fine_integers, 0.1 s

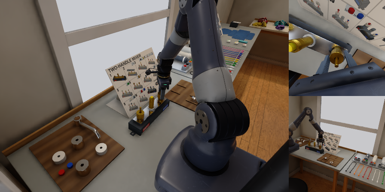R 396 -278 103, 0 0 -100, 68 -74 0, 48. Base. Camera 56 388 655, 45 -65 -61, -81 -59 3
39624,-27784,10255,-29270,-11397,26,4785,0,0,0

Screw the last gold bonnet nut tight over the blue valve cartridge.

39587,-27844,10207,-25877,-17801,33,4785,5,6,-1
